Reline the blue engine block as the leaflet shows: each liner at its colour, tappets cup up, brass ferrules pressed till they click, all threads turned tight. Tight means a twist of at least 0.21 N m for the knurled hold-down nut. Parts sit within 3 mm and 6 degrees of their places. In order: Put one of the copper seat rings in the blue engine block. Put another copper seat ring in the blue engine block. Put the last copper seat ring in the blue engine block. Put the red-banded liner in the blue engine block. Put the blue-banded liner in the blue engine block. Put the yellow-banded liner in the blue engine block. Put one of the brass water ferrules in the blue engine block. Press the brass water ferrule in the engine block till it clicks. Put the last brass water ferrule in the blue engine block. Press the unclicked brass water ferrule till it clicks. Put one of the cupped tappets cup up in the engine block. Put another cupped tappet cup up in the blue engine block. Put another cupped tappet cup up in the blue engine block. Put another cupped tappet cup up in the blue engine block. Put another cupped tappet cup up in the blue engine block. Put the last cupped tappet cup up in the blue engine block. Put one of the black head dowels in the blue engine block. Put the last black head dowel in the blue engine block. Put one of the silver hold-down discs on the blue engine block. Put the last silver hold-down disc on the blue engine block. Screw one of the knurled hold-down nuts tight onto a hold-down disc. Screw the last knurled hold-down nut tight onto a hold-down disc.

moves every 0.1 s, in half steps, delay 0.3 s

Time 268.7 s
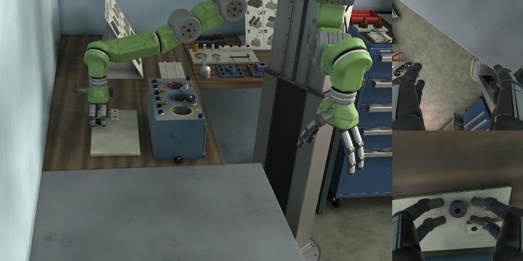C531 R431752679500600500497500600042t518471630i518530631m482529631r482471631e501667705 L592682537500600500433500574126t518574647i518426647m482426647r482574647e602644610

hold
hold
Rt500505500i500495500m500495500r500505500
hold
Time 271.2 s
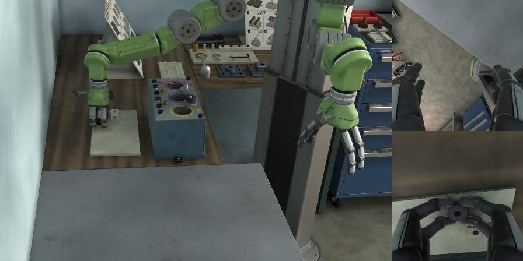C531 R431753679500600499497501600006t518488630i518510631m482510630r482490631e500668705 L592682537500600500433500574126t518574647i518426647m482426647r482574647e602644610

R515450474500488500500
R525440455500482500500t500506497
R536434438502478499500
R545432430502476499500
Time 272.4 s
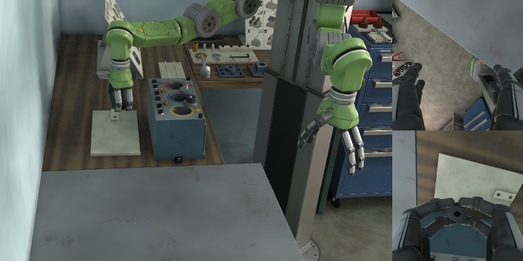C531 R456719651500600500459500591005t518488630i518509631m482509630r482491631e517659700 L592682537500600500433500574126t518574647i518426647m482426647r482574647e602644610

R598462532503474497500e558522543 Le499500498
R594470549502476499500i500489495m500491494e561520553 Le499496498
R590478562500476497500e563518562 Le499496498
R586488573502476496500e564518566 Le500498500
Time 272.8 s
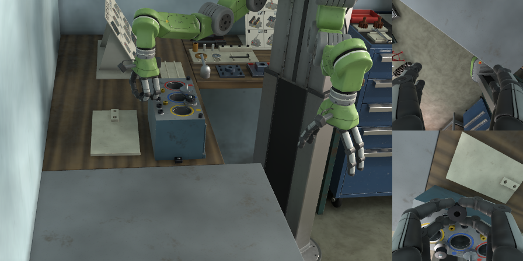C531 R476709653499600499443500582005t518488630i518509631m482509630r482491631e530661708 L592683537500600500433500574126t518574647i518426647m482426647r482574647e602644610

R580496579503474497500e565508570
R572506581503476497500e567498572
R563512580503478497500e566496568
R547518568503482497500e554508551 Le499500498
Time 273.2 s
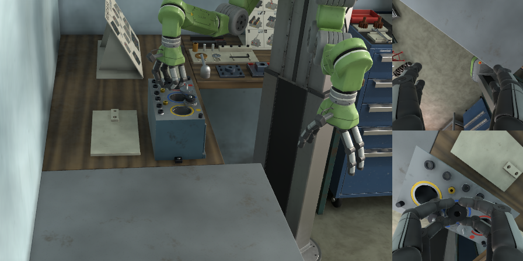C531 R494705667499600499430500571005t518488630i518509631m482509629r482491631e544664723 L592682537500600500433500574126t518574647i518426647m482426647r482574647e602643610

R530522548502486499500e537512534
R515518527502492499500e521508519
R508510512e508502506
Re499500498
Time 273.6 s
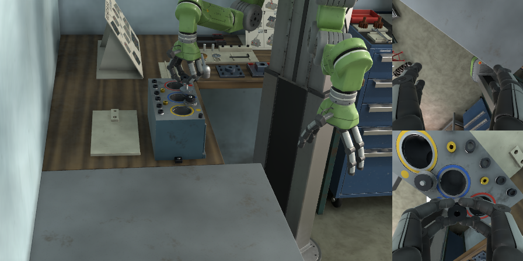C531 R504708681499600499421500561005t518488630i518509631m482509629r482491631e556666735 L592682537500600500433500574126t518574647i518426647m482426647r482574647e602643609

R500500503502500499500
hold
hold
R501502504
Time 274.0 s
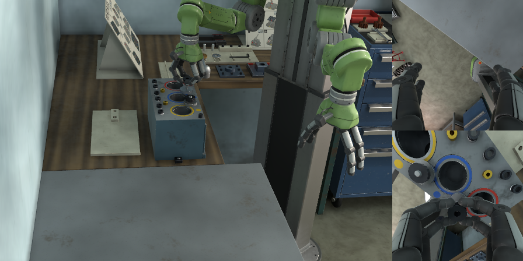C531 R505710682500600500420500560005t518488630i518509631m482509629r482491631e557666736 L592682537500600500433500574126t518574647i518426647m482426647r482574647e602644609

R501504504
R501506504
R501508504
R500510503
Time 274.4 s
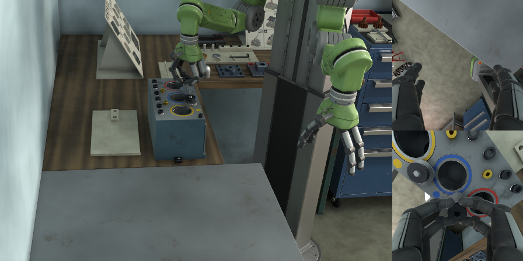C531 R505710682500600500420500560005t518488630i518509631m482509629r482491631e557666736 L592682537500600500433500574126t518574647i518426647m482426647r482574647e602644609

R500514503
R500516503
R501516502
hold
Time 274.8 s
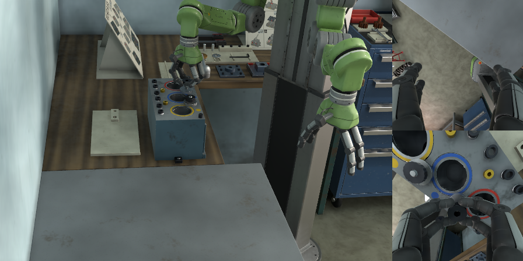C531 R505713682500600500420500560005t518488630i518509631m482509629r482491631e557667736 L592682537500600500433500574126t518574647i518426647m482426647r482574647e602644609

hold
R500502503500544500500t500506496m500490494
R500502503500588500500t500507496i500488494m500489494r500513493
R500502503500608500500
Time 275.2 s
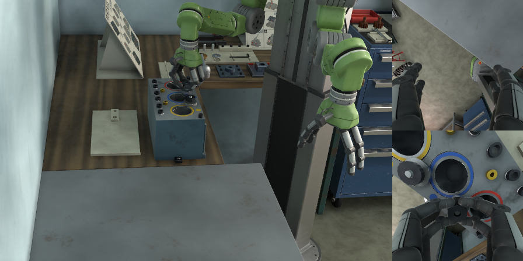C531 R505714682500600500420500560005t518489630i518509631m482509629r482491631e557669736 L592682537500600500433500574126t518574647i518426647m482426647r482574647e602644609

R500502503500610500500
R500502503500610500500
R500500503500610500500
R500500503500610500500
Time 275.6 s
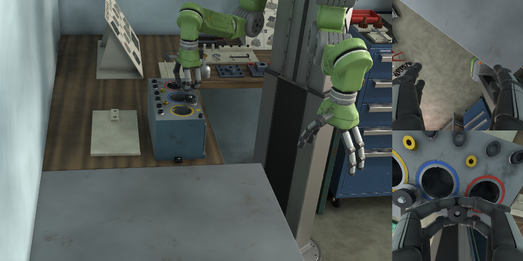C531 R505715682500600500477500597004t518489630i518509631m482509629r482491631e557673735 L592682537500600500433500574126t518574647i518426647m482426647r482574647e602644609

R500500503500608500500
R500500503499608498500e496508495
R498500504499608498500
R498500504502608499500e499502498
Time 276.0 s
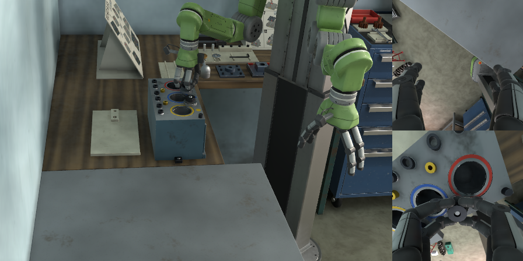C531 R505714682500600500553500585004t518489630i518509631m482509629r482491631e556677735 L592682537500600500433500574126t518574647i518426647m482426647r482574647e602644609

R498500504502608499500e500498500
R498500504500608500500e501496502
R500500506500610500500e501500502
R500500506500608500500e500500500
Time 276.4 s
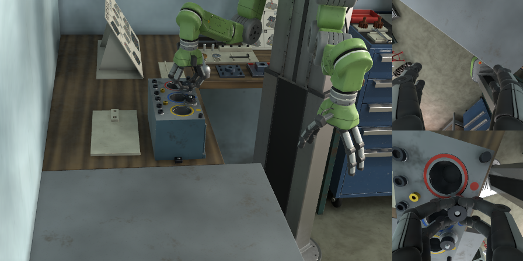C531 R505715682500600500598500522004t518489630i518509631m482509630r482492631e555677734 L592682537500600500433500574126t518574647i518426647m482426647r482574647e602643609

R500500506500608500500e501500502
R501500504500608500500e501500502
R501500504499608498500e502500499
R500500506499608498500e503500500
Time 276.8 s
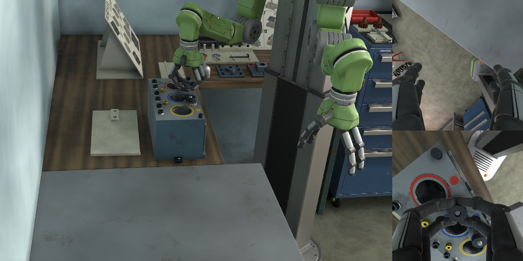C531 R505715682500600500584500446004t518489630i518509631m482509630r482492631e555677734 L592683537500600500433500574126t518574647i518426647m482426647r482574647e602643609

R501500504500610500500e501500502
R501500504500610500500e501500502
R501500504500608500500e501500502
R501498504500608500500e500500500
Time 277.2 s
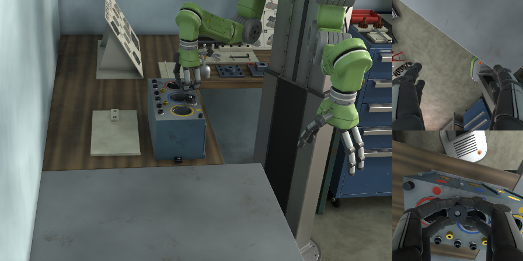C531 R505715682500600500520500402004t518489630i518509631m482509630r482492631e555677734 L592682537500600500433500574126t518574647i518426647m482426647r482574647e602643610

R501498504500608500500e500500500
R501498504500608500500e501500502
R501498504500608500500i500487493m500488493r500512493e501500502
R501498504500608500500
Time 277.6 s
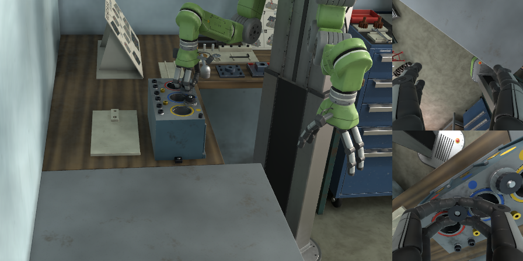C531 R505715682500600500445500417004t518489630i518509631m482509630r482492631e555677734 L592682537500600500433500574126t518574647i518426647m482426647r482574647e602643610

R501498504498602501500
R501498504498564501500
R501498504500524500500
hold
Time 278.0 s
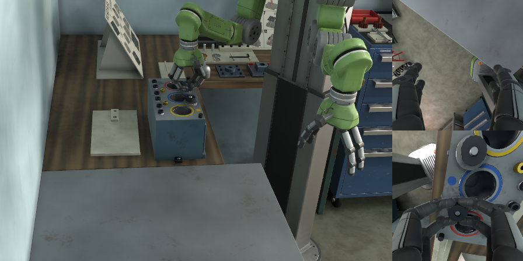C531 R505715682500600500402500479004t518489630i518509631m482509630r482492631e555679734 L592682537500600500433500574126t518574647i518426647m482426647r482574647e602643610

hold
Rt500505497i500490495m500491495r500509495
R501498504500496500500t500502499i500496499m500497499r500503499
R501498504500494500500t500499500i500501500m500501500r500499500
R501500504500492500500t500499500
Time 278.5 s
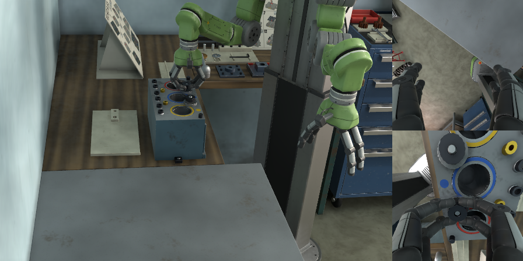C531 R505715682500600500401500490004t518489630i518509631m482509630r482492631e555680734 L592682537500600500433500574126t518574647i518426647m482426647r482574647e602643610

R501500504500478500500t500498499i500501499m500501499r500499499
R500500503500456500500t500498499i500501499m500502499r500499499e505488503 Le500502500
R500500503499428498500t500494500i500506499m500506500r500493499
R501500504497404500500t500492501i500508499m500509500r500491499
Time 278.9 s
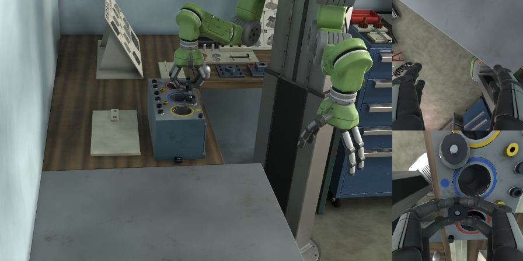C531 R505714682500600500402500482009t518487630i518512632m482511630r482489632e555679734 L592682537500600500433500574126t518574647i518426647m482426647r482574647e602643610

R501500504498392501500t500492501i500508499m500509501r500491499
R501498502498390501500t500498500i500504499m500504500r500496499
R501498502500392500500t500502500i500500499r500499500
R501500502500392500500i500498500m500499500r500502500
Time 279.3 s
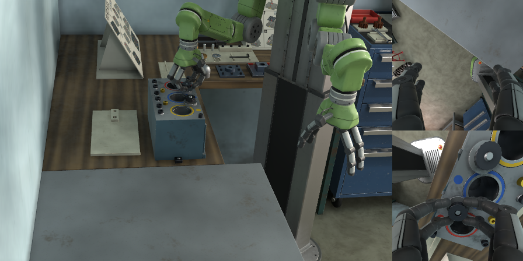C531 R505715682500600500431500427023t518479631i518519631m482518630r482481631e556676735 L592682537500600500433500574126t518574647i518426647m482426647r482574647e602644609

R500500503500392500500
R500500503498392501500
R500498503498392501500e501496502
R500498503500392500500
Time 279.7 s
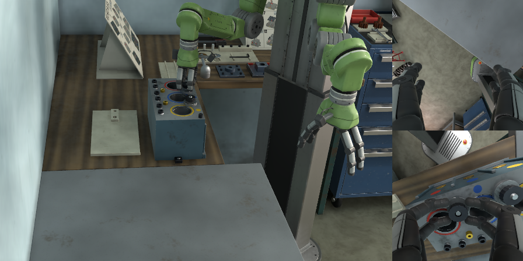C531 R505715682501600500504500400022t518481631i518519630m482519630r482481630e557672736 L592682537500600500433500574126t518574647i518426647m482426647r482574647e602644609

R500500503500390500500e499500498
R501500502500390500500e500504500
R501498502498392501500
R501498502498392501500e500502500 Le500498500
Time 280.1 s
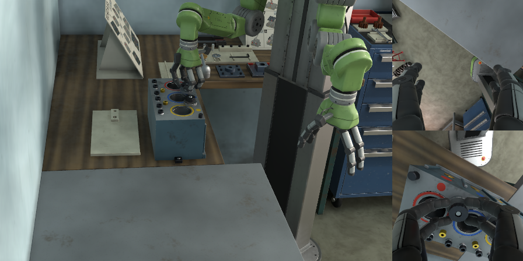C531 R505715682501600500574500433021t518481631i518518631m482519630r482482630e557670736 L592682537500600500433500574126t518574647i518426647m482426647r482574647e602644609

R500500503500392500500e499504498
R500500503500390500500e499502498
R500498503500390500500e500498500
R501500502498392501500e500502500
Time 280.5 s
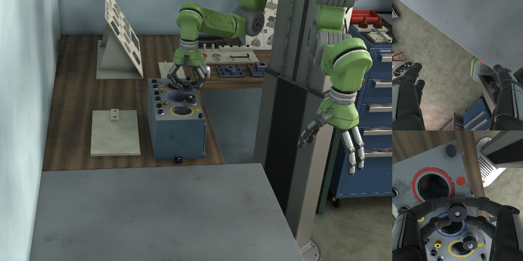C531 R505715682500600500600500506021t518481631i518518631m482519630r482482630e557671736 L592683537500600500433500574126t518574647i518426647m482426647r482574647e602644609

R501500502498392501500
R500500503500392500500e501498502 Le500498500
R500498503500392500500e499502498
R500498503498392501500e500504500
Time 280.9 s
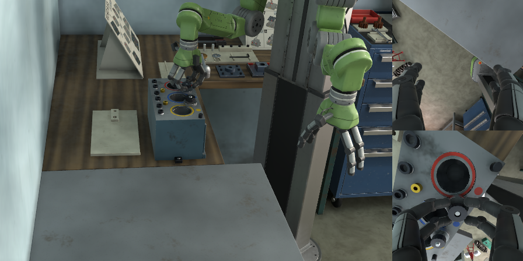C531 R505715682500600500565500576021t518481631i518518631m482519630r482482630e557670736 L592683537500600500433500574126t518574647i518426647m482426647r482574647e602644609

R500500503500390500500e501500502
R500500503500390500500e500500500
R501500502500390500500e500502500
R503500503498392501500
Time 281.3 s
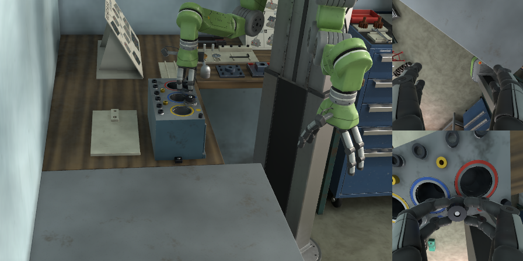C531 R505715682500600500492500600021t518481631i518518631m482519630r482482630e557671736 L592682537500600500433500574126t518574647i518426647m482426647r482574647e602644609

R501498502500392500500
R500498503500398500500
R500500503499434498500
hold
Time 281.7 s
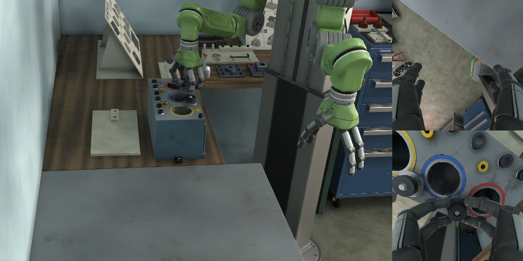C531 R505714682500600500423500564021t518481631i518518631m482519630r482482630e557669736 L592682537500600500433500574126t518574647i518426647m482426647r482574647e602644609

hold
hold
Rt500504500i500495500m500495500r500505500
R501500502500502500500
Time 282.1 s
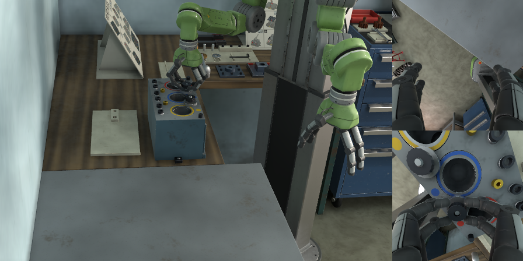C531 R505715682501600500408501539021t518481631i518518631m482519630r482482630e558667736 L592682537500600500433500574126t518574647i518426647m482426647r482574647e602644609

R501500502500504500500i500495500
R501498504500510500500t500503500i500495500m500495500r500505500
R500498503498528501500t500503500i500495500m500495500r500505500
R500500503500550500500t500499500i500500499r500500501
R500500503500576500500t500500499i500499499m500499500r500501499
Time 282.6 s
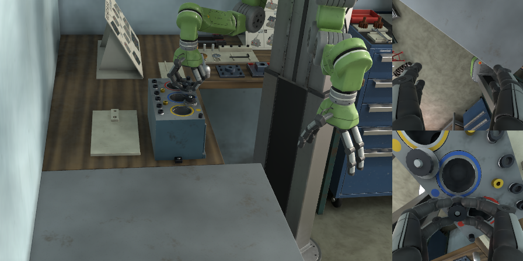C531 R505715682501600500410501543012t518485631i518514631m482514630r482486631e557667736 L592682537500600500433500574126t518574647i518426647m482426647r482574647e602644609

R500500503500596500500t500503498i500495497m500495497r500505497
R500500503500606500500t500507496i500490495m500491495r500510494
R501500502500608500500t500509495i500488493m500489493r500512493
R501500502500608500500i500489494
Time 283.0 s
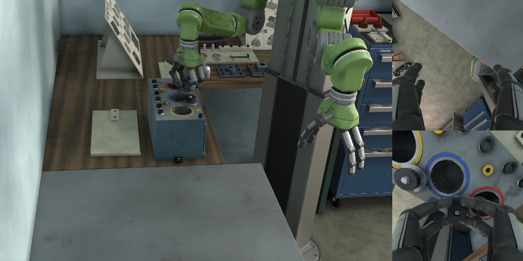C531 R505715682500600500442501582011t518485631i518512630m482511631r482488630e557670736 L592682537500600500433500574126t518574647i518426647m482426647r482574647e602644609

R500498503502608499500
R500498503502608499500
R500498503500606500500
R500498503500606500500
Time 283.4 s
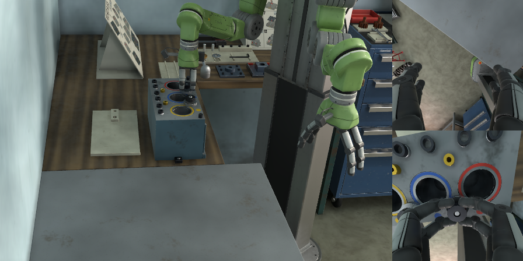C531 R505715682500600500517500599005t518488629i518509629m482508628r482491629e556675735 L592682537500600500433500574126t518574647i518426647m482426647r482574647e602644609

R498498504500608500500e499500498
R498498504500608500500
R498498504500608500500e500498500
R498498504500608500500e500498500
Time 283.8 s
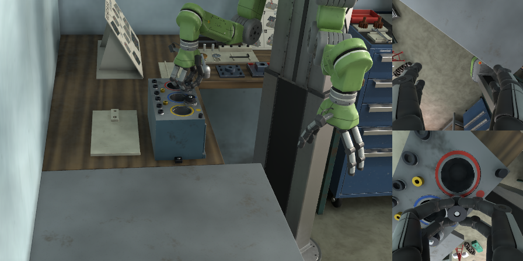C531 R505715682500600500582500558005t518488629i518509629m482508628r482491629e556678735 L592682537500600500433500574126t518574647i518426647m482426647r482574647e602643609

R498498504499606498500e502496499
R498498504499606498500e502498499
R500498506500608500500e500498500
R500498506500608500500e501498502
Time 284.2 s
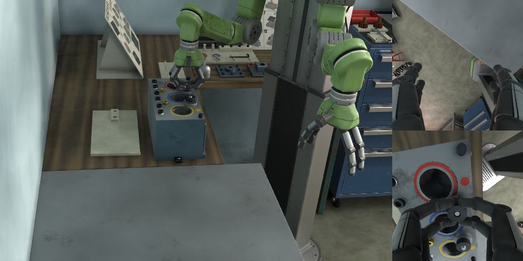C531 R505715682500600500599500483005t518488629i518509629m482508628r482491629e556678734 L592683537500600500433500574126t518574647i518426647m482426647r482574647e602643610

R500498506500608500500e500498500
R500498506500606500500e502498499
R500498506500606500500e500500500
R500498506500608500500e502500499
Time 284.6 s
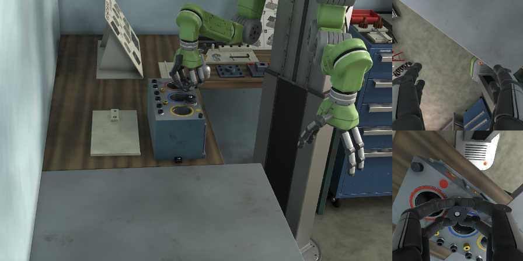C531 R505715682500600500558500418005t518488629i518509629m482509628r482491629e556678734 L592683537500600500433500574126t518574647i518426647m482426647r482574647e602643610

R501498504500608500500e503500500
R501498504500608500500e503498500
R501498504497606500500e503500500
R501498504498608501500e503500500
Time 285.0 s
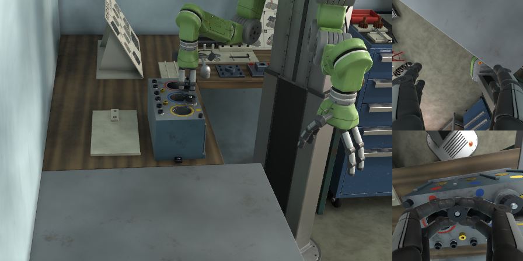C531 R505715682500600501483500401005t518488629i518509629m482509628r482491629e555678734 L592683537500600500433500574126t518574647i518426647m482426647r482574647e602643610

R501498504500608500500e501500502
R501498504500608500500e500498500
R501498504500606500500
R501498504500606500500
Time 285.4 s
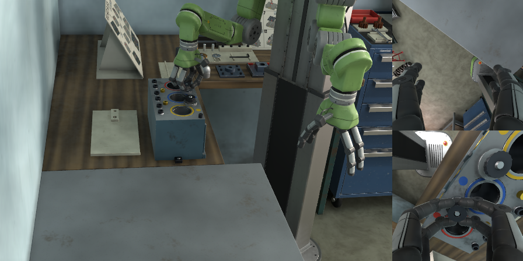C531 R505715682500600500418500442005t518488629i518509629m482508628r482491629e555678734 L592682537500600500433500574126t518574647i518426647m482426647r482574647e602643610

R501498504500600500500
R503498503500564500500t500507497i500488494m500490495r500511494
R503498503500524500500
Rt500506497i500490495m500492496r500509495
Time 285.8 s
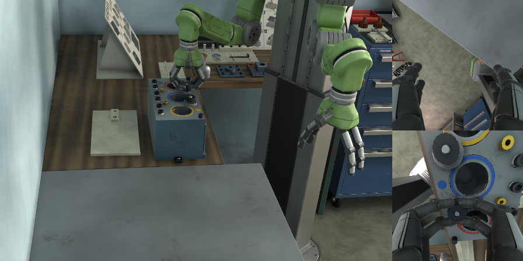C531 R505715682500600500401500515005t518488629i518509629m482508628r482491629e555680734 L592682537500600500433500574126t518574647i518426647m482426647r482574647e602643610

hold
Rt500506497m500491496r500510495
Rt500503498i500494496m500496497r500505497
R500498503500498500500t500498500i500502499m500504500r500497500
R500498503500496500500t500494501i500508501m500509501r500491501
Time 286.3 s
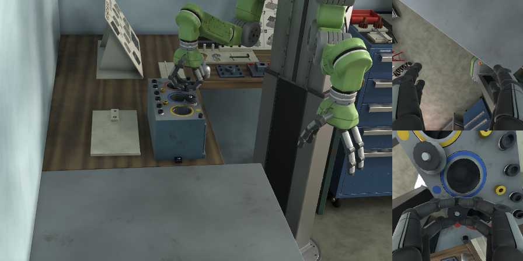C531 R505715682500600500403500525005t518488630i518509630m482508629r482491630e555680734 L592682537500600500433500574126t518574647i518426647m482426647r482574647e602643610

R501498504498492501500t500493502i500509501m500510502r500491501
R503500503498478501500t500494501i500509501m500509502r500491501
R500500503500458500500m500504500r500495500
R500500503500430500500t500500499i500501500m500501500r500499500
R500500503500406500500
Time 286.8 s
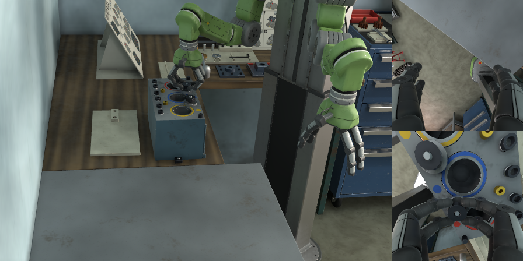C531 R505715682500600500402500521018t518482631i518516631m482517630r482483631e555680734 L592682537500600500433500574126t518574647i518426647m482426647r482574647e602643610

R501500502500394500500
R501498502500392500500
R500498503500392500500
R500500503500392500500
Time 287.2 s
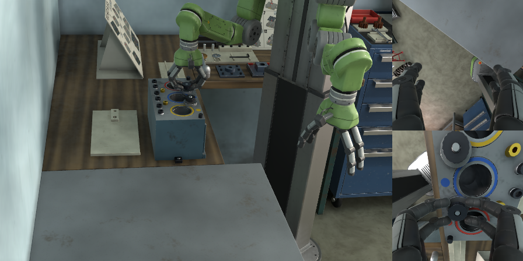C531 R505715682500600500406500466022t518481630i518519631m482519631r482481631e556677734 L592682537500600500433500574126t518574647i518426647m482426647r482574647e602643610

R500500503499392498500
R501498502499392498500
R501498502498392501500
R503500503498392501500
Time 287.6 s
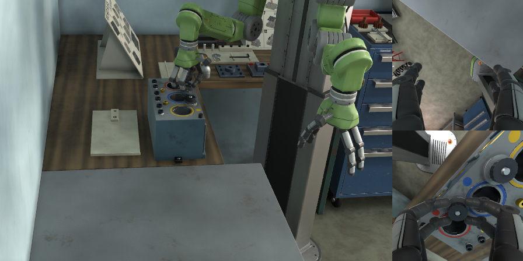C531 R505715682500600500459500409021t518481630i518519631m482519631r482481631e556674735 L592682537500600500433500574126t518574647i518426647m482426647r482574647e602643610

R501500504498392501500e501496502
R500500503500394500500e499504498
R500498503500392500500e499504498
R501498502500392500500e500500500
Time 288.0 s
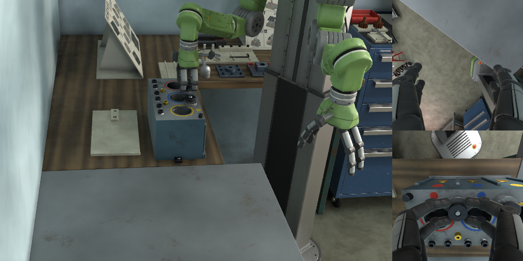C531 R505715682500600500536500407021t518481630i518519631m482519631r482481631e557671736 L592682537500600500433500574126t518574647i518426647m482426647r482574647e602643609

R501500502500392500500e500500500
R500500503500392500500e500500500
R500500503498392501500e500500500
R500500503498392501500e500500500
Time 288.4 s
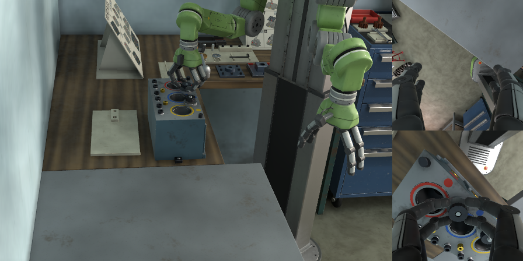C531 R505715682500600500591500459021t518481630i518519631m482519631r482481631e557671736 L592682537500600500433500574126t518574647i518426647m482426647r482574647e602643609

R501500502500392500500e500502500
R501498502500392500500e500500500
R500498503500392500500e500500500
R500500503498390501500e501500502
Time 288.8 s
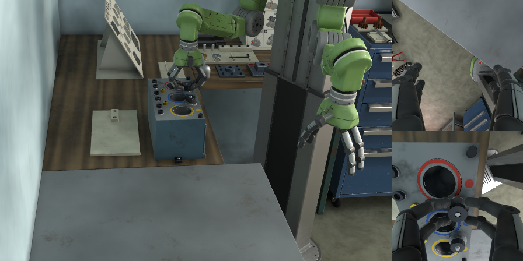C531 R505715682500600500593500536021t518481630i518519631m482519631r482481631e557671736 L592682537500600500433500574126t518574647i518426647m482426647r482574647e602643609

R500500503498392501500e501500502
R501500504500392500500e501500502
R503498503500392500500e500500500
R501500502500392500500e500502500
